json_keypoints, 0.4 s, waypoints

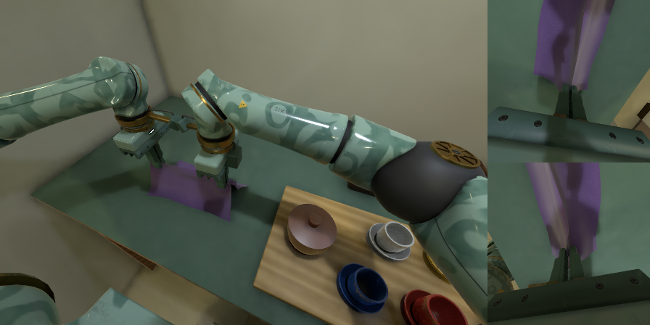R 430 179 87, 0 0 -100, 100 5 0, 6. L 423 362 88, 1 0 -100, -100 -5 -1, 2. Base. Head 22 47. Camera 196 30 447, 63 25 -73, 37 -93 0
{"right": {"points": [430.1, 178.6, 206.9, 417.2, 178.1, 86.9, 442.9, 179.5, 86.9]}, "left": {"points": [422.4, 361.9, 207.6, 411.9, 361.2, 87.6, 434.2, 362.4, 87.7]}, "base": [0.0, 0.0, 0.000], "head": [0.383, 0.822]}

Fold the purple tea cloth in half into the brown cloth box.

{"right": {"points": [437.3, 169.9, 254.0, 424.1, 170.6, 134.1, 448.6, 172.0, 133.9]}, "left": {"points": [428.0, 354.5, 255.4, 418.2, 354.1, 135.3, 439.1, 355.3, 135.5]}, "base": [0.0, 0.6, 0.000]}
